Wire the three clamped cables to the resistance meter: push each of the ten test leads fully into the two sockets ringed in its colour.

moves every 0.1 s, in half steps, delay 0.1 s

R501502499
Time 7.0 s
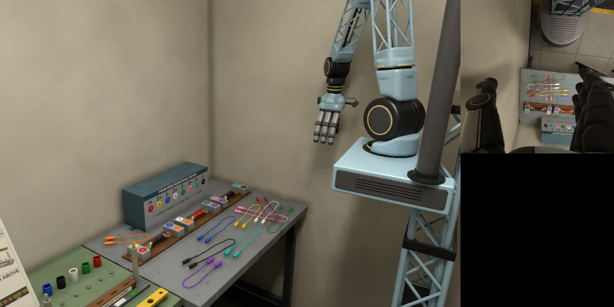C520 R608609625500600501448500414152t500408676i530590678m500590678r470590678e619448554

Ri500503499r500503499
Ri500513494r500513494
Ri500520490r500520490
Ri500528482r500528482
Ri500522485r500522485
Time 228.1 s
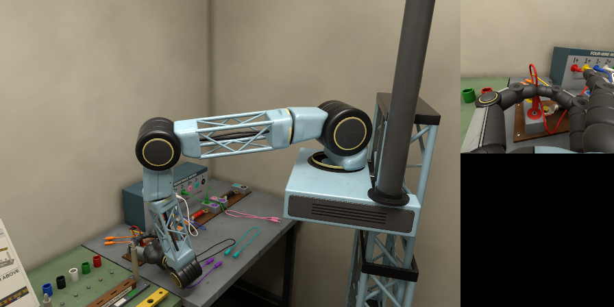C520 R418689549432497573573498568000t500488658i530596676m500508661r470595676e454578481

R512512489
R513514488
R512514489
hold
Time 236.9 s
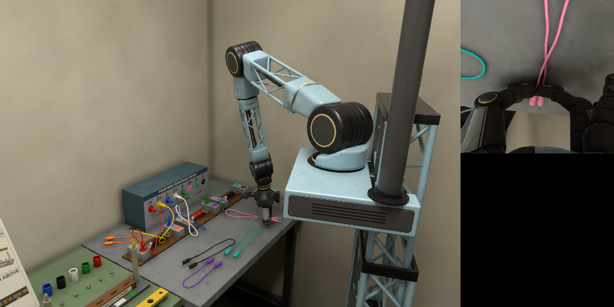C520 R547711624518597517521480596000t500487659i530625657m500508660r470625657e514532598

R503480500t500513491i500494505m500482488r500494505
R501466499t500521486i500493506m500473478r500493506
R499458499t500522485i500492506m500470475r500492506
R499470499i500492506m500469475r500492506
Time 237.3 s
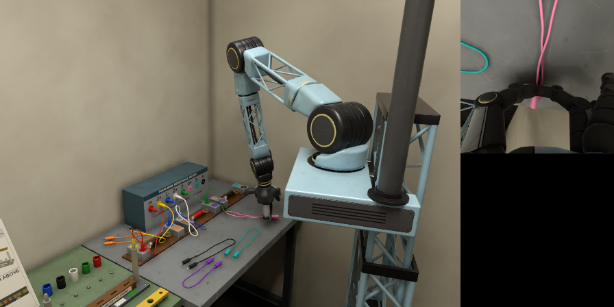C520 R547706624518597517521480596000t500488658i530620661m500508660r470619661e515528597

R500488500i500492506r500492506
Rt500521484i500492505m500468474r500492505
Ri500492505r500492505
Ri500492505r500492505
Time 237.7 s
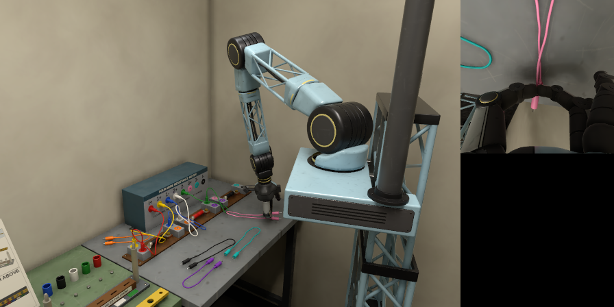C520 R547703624518597516521480596000t500489658i530610668m500508660r470610668e516524596

Ri500492505r500492505
Ri500492505r500492505
Ri500492504r500492504
hold
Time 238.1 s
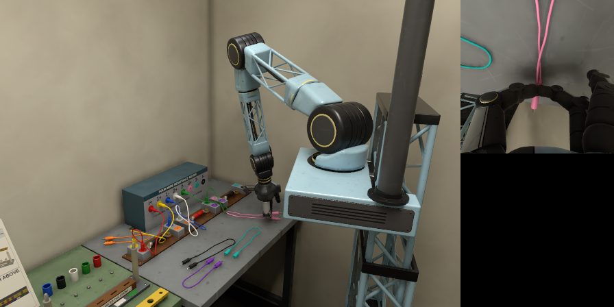C520 R547703624518597516521480596000t500489658i530601674m500508660r470600674e516524596

hold
Ri500497501r500497501
hold
R500496500
R496474501500496497500
R489446502497488494500
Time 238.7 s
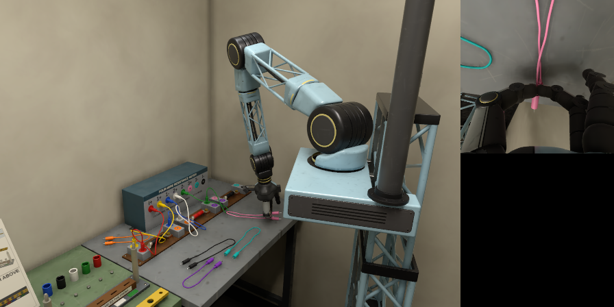C520 R547703624518597516521480596000t500489658i530595676m500508660r470594676e516524596

R473430506492470485500
R463428509487452480500
R451432512481440479500
R453438513477436480500
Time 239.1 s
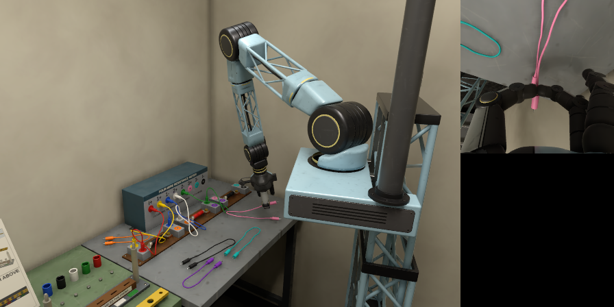C520 R544692625522596516505482598000t500489658i530594676m500508660r470594676e507514585

R457446512474434483500
R454452512472434484500
R451460512471434489500
R450466513471434491500
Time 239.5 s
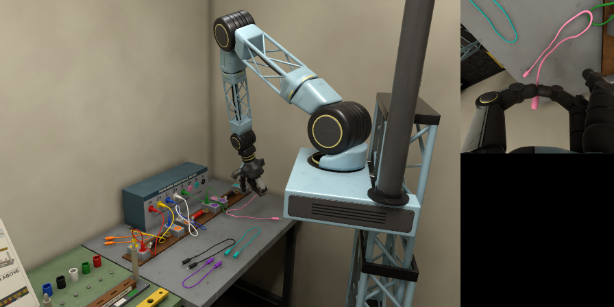C520 R534680627527595512457501590000t500489658i530594676m500508660r470594676e505506577

R448474514469434496500
R445480514469434498500
R444486516469432501500
R444492516469432504500
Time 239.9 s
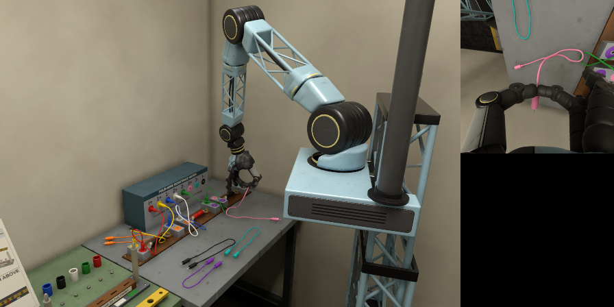C520 R523673629529596505420521557000t500489658i530594676m500508660r470594676e513501580

R443496514470434508500
R443500514470434511500
R443502514470434514500
R440506514469434517500
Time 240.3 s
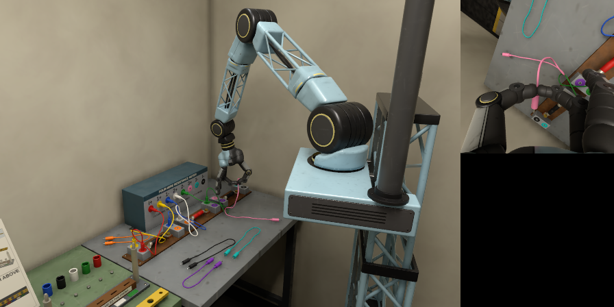C520 R510671633525597497403525499000t500489658i530594676m500508660r470594676e525503589

R438510515471434521500
R438514515472434525500
R437518517474436528500
R434524517476438533500
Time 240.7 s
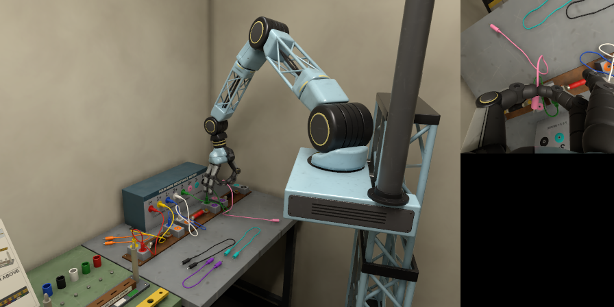C520 R497672636516598486414507449000t500489658i530594676m500508660r470594676e538512601

R430534518477442537500
R427542520478448539500
R427548523481468536500
R429548526484490530500
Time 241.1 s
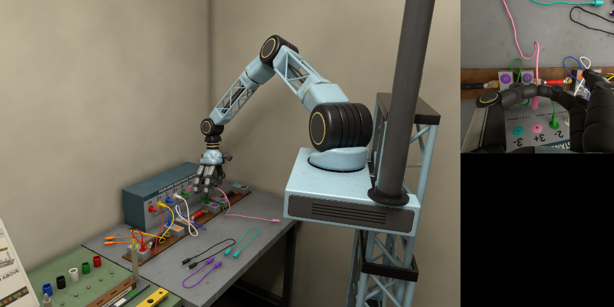C520 R482678640501596473445478419000t500489658i530594676m500508660r470594676e549531613

R442542525491502519500
R455532525
R474518513
R488508505
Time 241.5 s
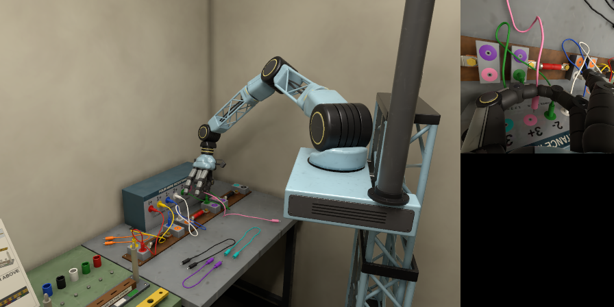C520 R470687646489593465453465419000t500489658i530594676m500508660r470594676e549549618

hold
hold
R499500499
hold
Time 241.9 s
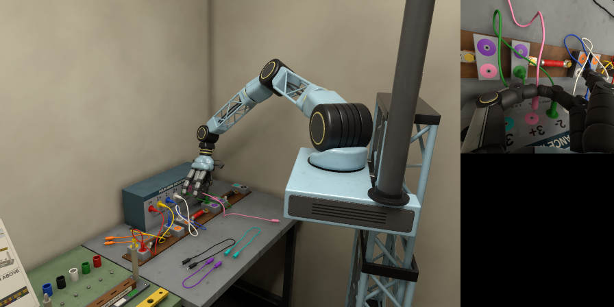C520 R468687646489593466453465419000t500489658i530594676m500508660r470594676e548551618

hold
hold
hold
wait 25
R497502506499500499500
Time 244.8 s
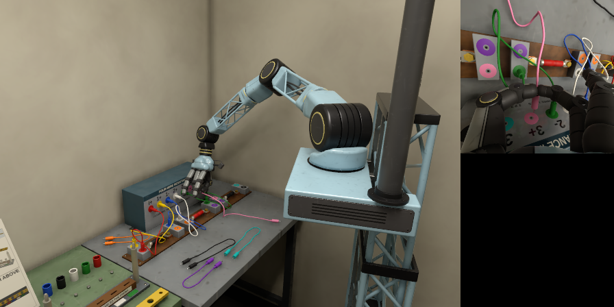C520 R468687646489593466452465419000t500489658i530594676m500508660r470594676e548550617

R494502511499498496500
R489502512
R488502508
R491502505
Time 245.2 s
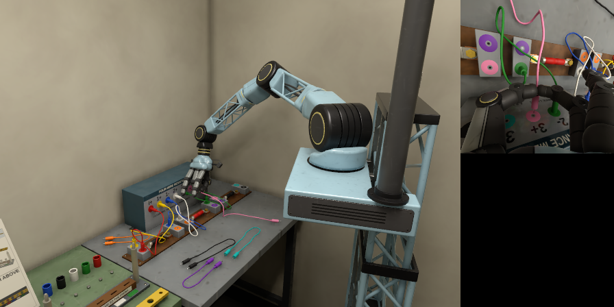C520 R467688648491593465452465419000t500489658i530594676m500508660r470594676e546552617

R493500504
R493500504
R494498505
R493496507
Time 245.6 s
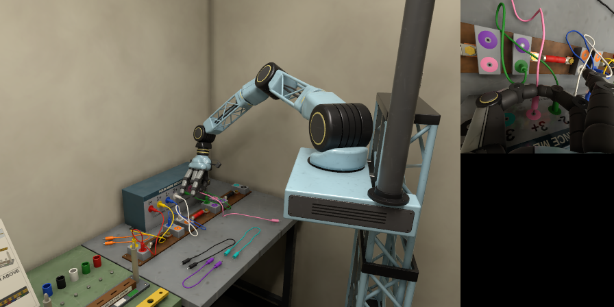C520 R466688649491593465452465419000t500489658i530594676m500508660r470594676e544554617

R491494508
R490488509
R488484511
hold
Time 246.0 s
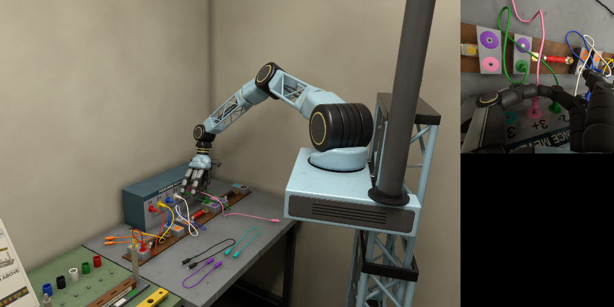C520 R466687649491593465452465419000t500489658i530594676m500508661r470594676e544554617

hold
hold
hold
hold
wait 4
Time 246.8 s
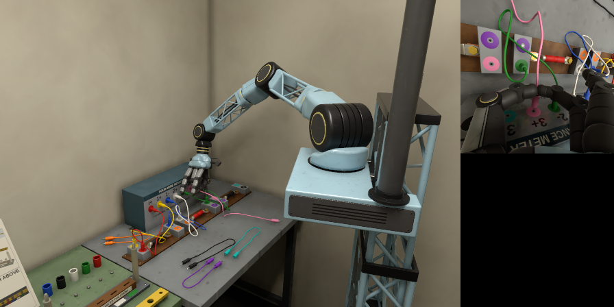C520 R466686649492593465452465419000t500489658i530594676m500508661r470594676e544553617

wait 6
R497500503
R504504496
R510506491
R513508488
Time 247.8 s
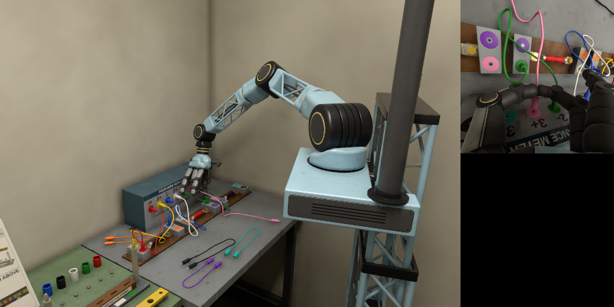C520 R466687649491593465453465419000t500489658i530594676m500508661r470594676e545553617

R510504493
hold
R501500499
hold
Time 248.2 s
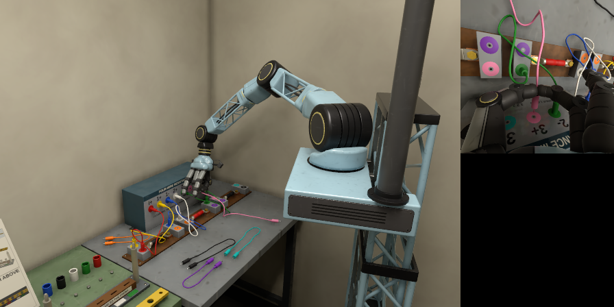C520 R468688648491593465453465419000t500489658i530594676m500508661r470594676e546552617

hold
R499500499
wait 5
R500500497
hold
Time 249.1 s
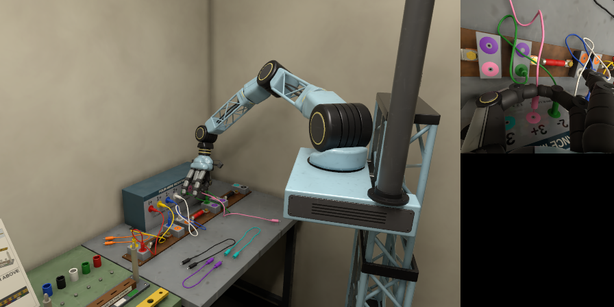C520 R468688648491593465453465419000t500489658i530594676m500508661r470594676e546552617

hold
hold
hold
hold
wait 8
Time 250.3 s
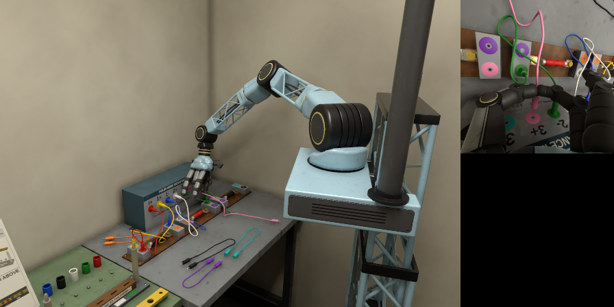C520 R468688647491593465453465419000t500489658i530594676m500508661r470594676e546552617

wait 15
R499504499502504509500
R496506498506506516500
R499508499506508519500
R497506497508508517500
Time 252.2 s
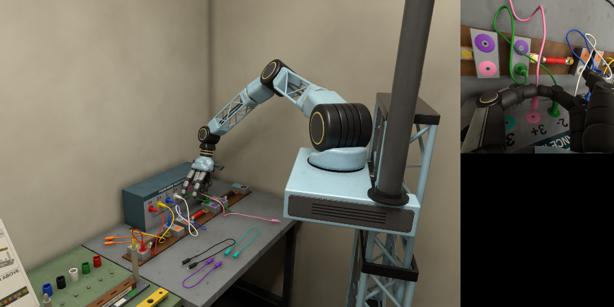C520 R467689647484593468453464419000t500489658i530594676m500508661r470594676e550551618

R494506500505504512500
R494502503
R496502501
R499500501
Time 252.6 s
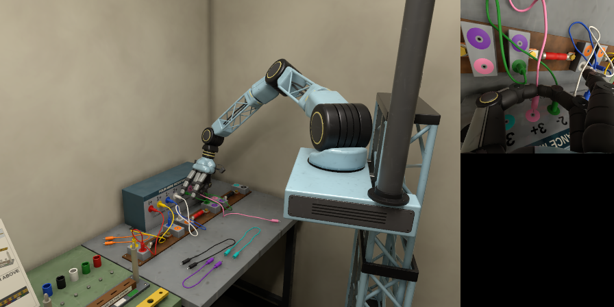C520 R466690648477593471453464419000t500489658i530594676m500508661r470594676e555551619

hold
hold
hold
hold
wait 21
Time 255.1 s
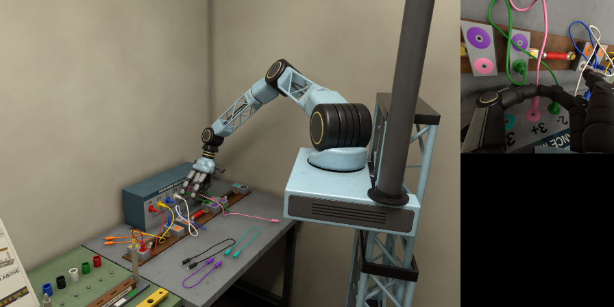C520 R466690648477593471453463420000t500489658i530594676m500508661r470594676e555551619

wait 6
R499498501501500501500
R497498503
R496498504
R493500504
R493500504
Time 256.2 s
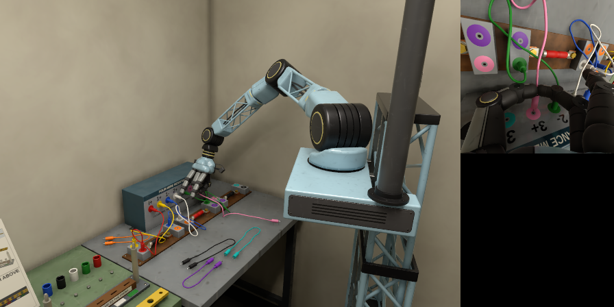C520 R465689648476593472453464419000t500489658i530594676m500508661r470594676e555551619

R496494504
R498488507
R500482508
R498478510
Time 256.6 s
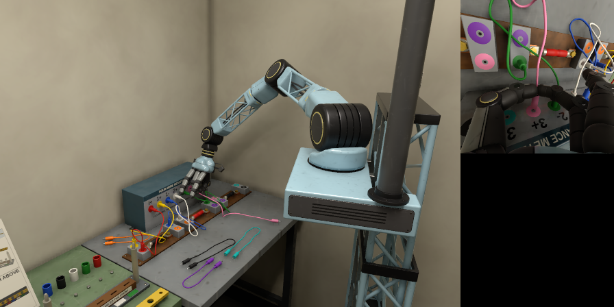C520 R465689649476593472453463419000t500489658i530594676m500508661r470594676e554551619

R497482508
hold
hold
Rt500519486i500501500m500470477r500501500
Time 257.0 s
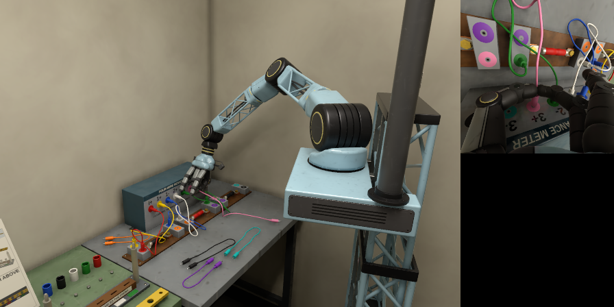C520 R465686650477593471453463419000t500489658i530594676m500508660r470594676e555549619

Rt500517488i500502499m500473480r500503499
Rt500515490i500504498m500476483r500504498
Rt500514491i500506497m500479486r500506497
Rt500511493i500507497m500482489r500507496
Rt500509494i500508496m500486491r500508496
R493498507i500507496m500485491r500507496
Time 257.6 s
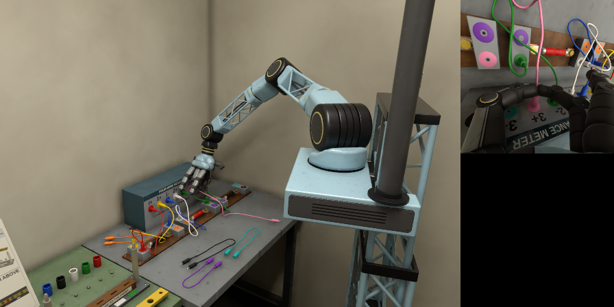C520 R465686650476593471453463419000t500489659i530602673m500508661r470602673e555549619

R488498511t500510493i500506496m500485490r500506497
R484498512
R481498512t500511493m500483489
R478496514
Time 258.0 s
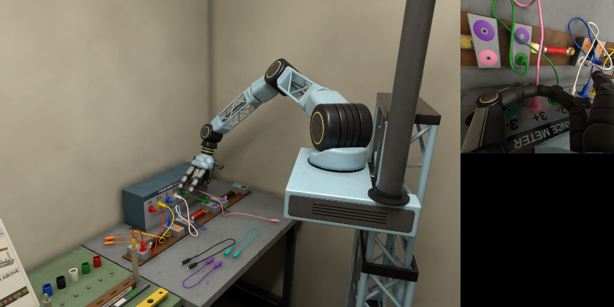C520 R464686651477593471453463420000t500489659i530608669m500508661r470609669e554550619

R477496516t500512492m500481488
R477496516
Rt500513491i500499501m500480486r500499500
hold
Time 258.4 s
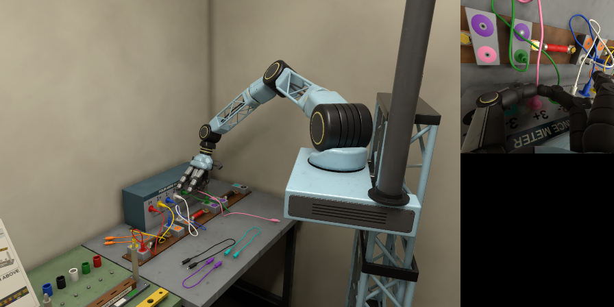C520 R463687652477593471453463420000t500488659i530609669m500508662r470609669e552552619

Rt500515490i500498501m500478485r500498501
hold
Rt500515489i500498501m500477483r500498501
hold
Rt500516488i500498501m500475482r500498501
R487492509
R494492505t500517488i500498502m500474481r500498501
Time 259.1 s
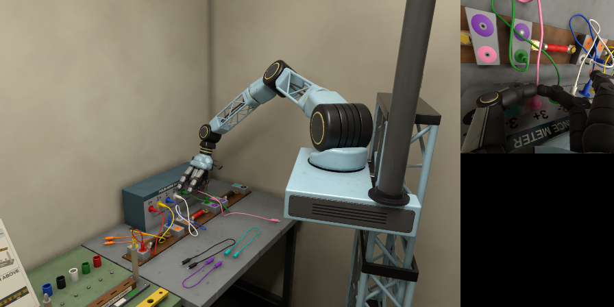C520 R463687652477593471453463420000t500489660i530606670m500508662r470605671e552552619

R500492500i500499501
Rt500511491i500504498m500482486r500504498
R500494500t500499495i500513491m500499494r500514491
R501494501t500490498i500518488m500510498r500519487
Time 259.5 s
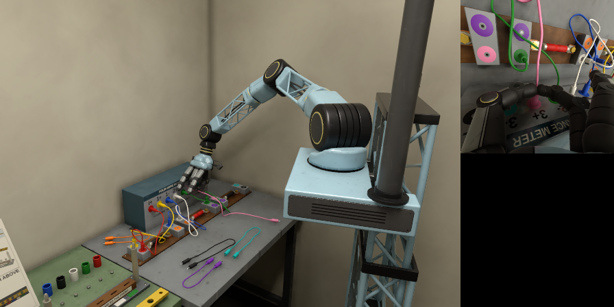C520 R463686651476593471453463419000t500488660i530606670m500508662r470606670e553551619

Rt500489500i500515489m500513499
Rt500489500i500509492m500513501r500509493
Rt500495500i500504496m500506501
Rt500499499
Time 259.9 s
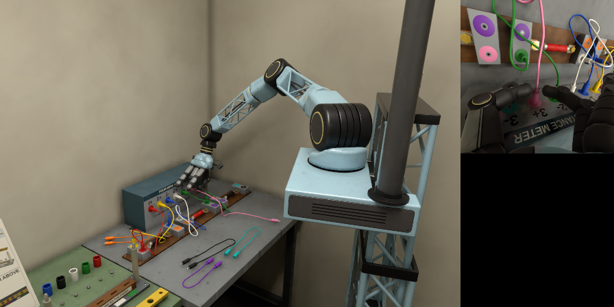C520 R463686652476593472453464419019t500478658i530623658m500520660r470624658e553550619

hold
R499500499t500501500m500499500
hold
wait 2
R512470492
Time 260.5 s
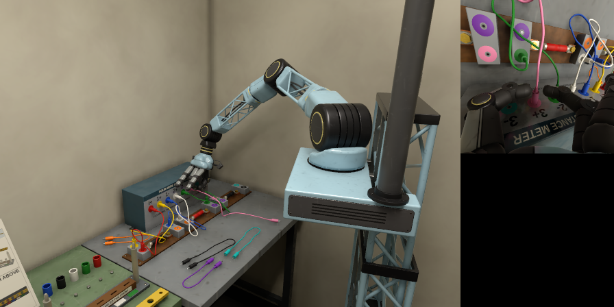C520 R463686652476593472453464419019t500478658i530624657m500520660r470624658e553550619

R526446484500504497500e530442494
R551442478501522483500
R572460472503540468500
R579474469505554458500
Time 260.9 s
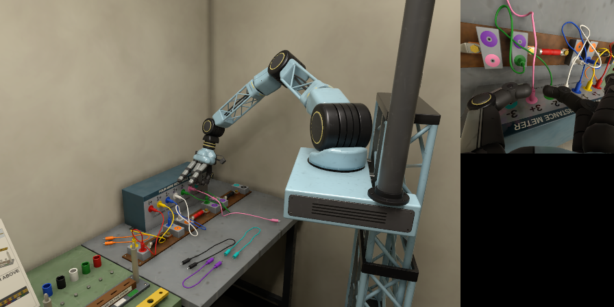C520 R469678649479594474447466422019t500478658i530624657m500520660r470624658e557539617

R585480466508564455500
R585486469509572457500
R585490472513578458500
R582494474517582463500
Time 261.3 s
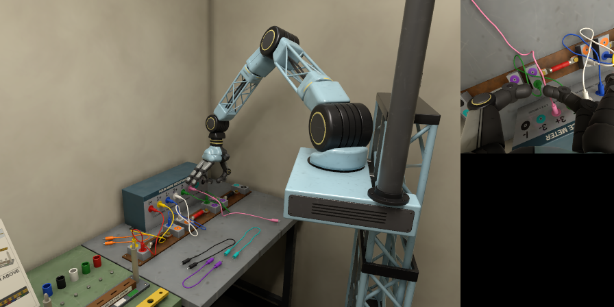C520 R484674643495598483415487449019t500478658i530624657m500520660r470624658e545517606

R578494473521582467500
R576496471523582471500
R575500473524584476500
R576502474527584479500
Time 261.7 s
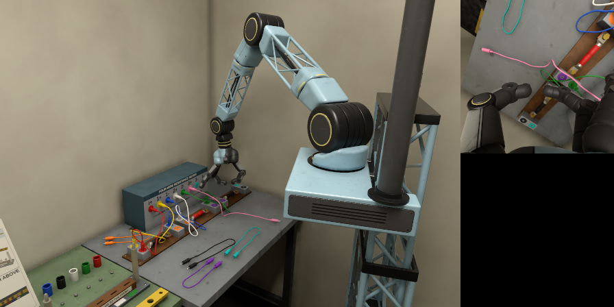C520 R503673637513599494402514514019t500478658i530624657m500520660r470624658e529506593

R576504474529584484500
R575510473530584489500
R578516473530584492500
R576526474529584496500
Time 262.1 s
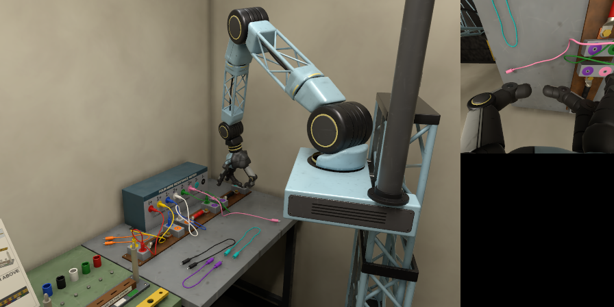C520 R519674631522598502431514571019t500478658i530624657m500520660r470624658e515502582

R575536475530582500500
R575548475528580504500
R572558475524576508500
R569564475519568512500
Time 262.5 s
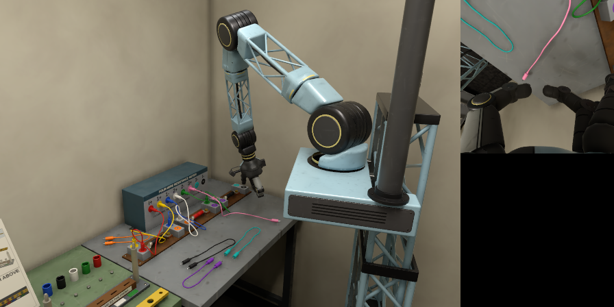C520 R535681626525597508485496599019t500478658i530624657m500520660r470624658e507507580

R565564479515558513500
R545560484511538512500
R522554491505520509500
R504534496501508504500
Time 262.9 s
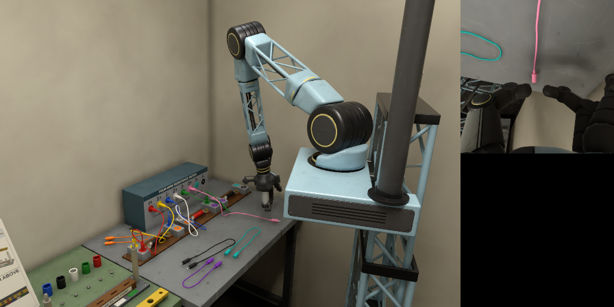C520 R548695622520598509528486595019t500478658i530624657m500520660r470624658e517516592

hold
hold
R500498500
R501500501
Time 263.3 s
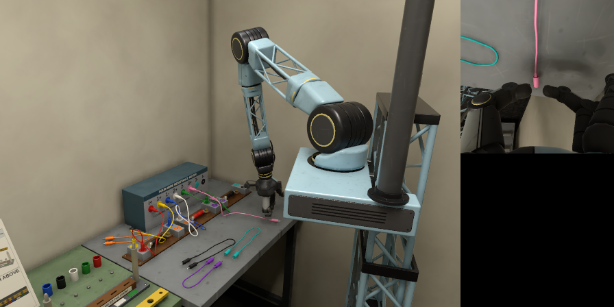C520 R548699622518598509532486594019t500478658i530624657m500520660r470624658e519519596

hold
hold
R497518503496494501500
R495538507491486502500
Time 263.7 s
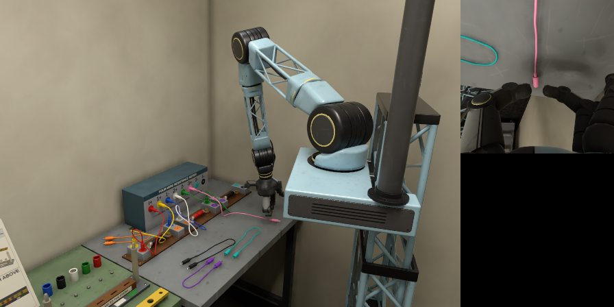C520 R549699622518598509532486594019t500478658i530624657m500520660r470624658e520519596

R497548508490486504500
R495546507491488505500
R499538501494492503500
R500528500
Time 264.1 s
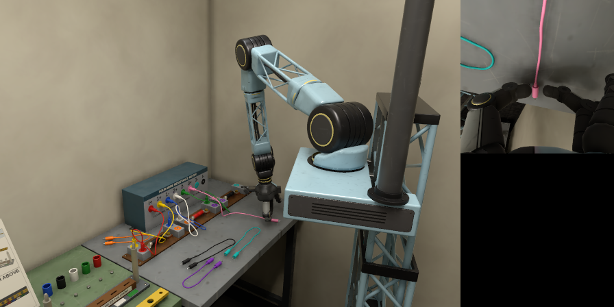C520 R548708623515599504523493597019t500478658i530624657m500520660r470624658e524527602

R499514499
hold
hold
R500500500t500501500m500499500
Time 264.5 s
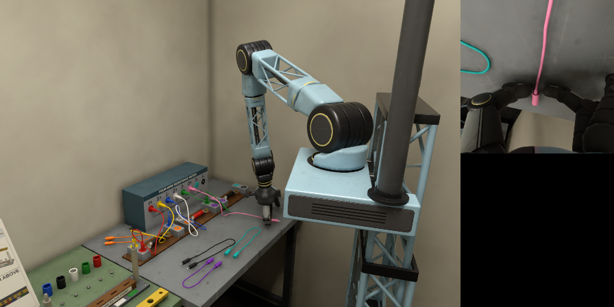C520 R547712623515599503521493597019t500478658i530624657m500520660r470624658e524530603

Rt500504500m500495500
hold
Rt500504500m500495500
Rt500504500m500495500
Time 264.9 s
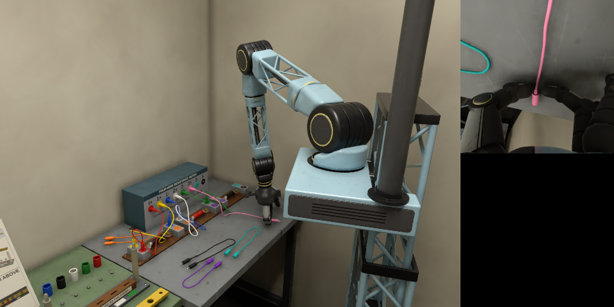C520 R548712623515599503522493597013t500480658i530624657m500517660r470624658e524530604

Rm500495500
Rt500504500m500495500
Rt500504500m500495500
Rt500504500m500495500
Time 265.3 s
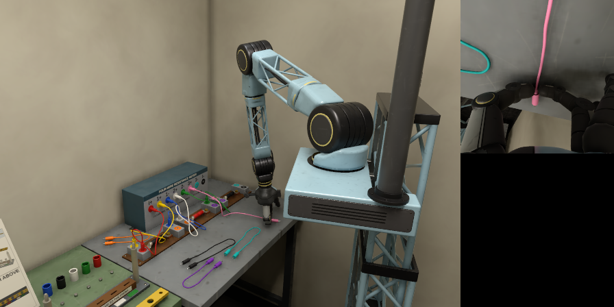C520 R548712623515599503522493597004t500484658i530624657m500511660r470624658e524530604

Rt500501500m500499500
R500498500t500503498i500498502m500494497r500499500
R500490500r500499501
R500478500i500497503r500499501
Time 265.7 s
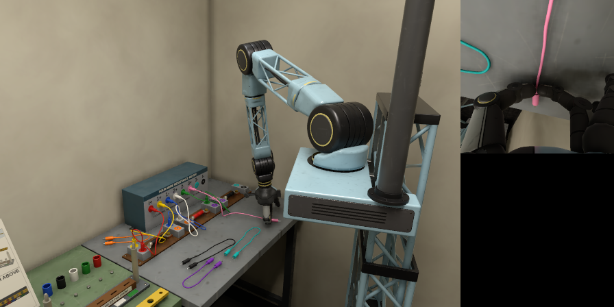C520 R548712623515599503522493597000t500486658i530624657m500509661r470623659e524530603

R500464500t500503498i500496504r500501499
R500458500i500496504
R500472500
R500490500i500499500r500498501
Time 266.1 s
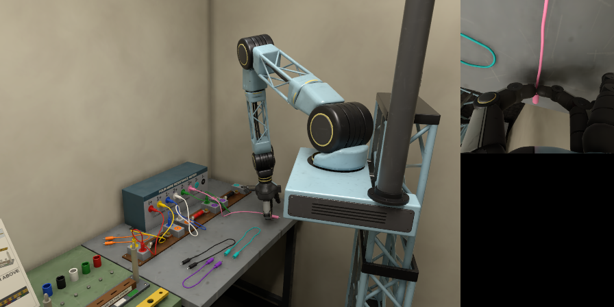C520 R548705623515599504522493597000t500486658i530621661m500509660r470621660e525524601

hold
Ri500502498r500497502
hold
hold
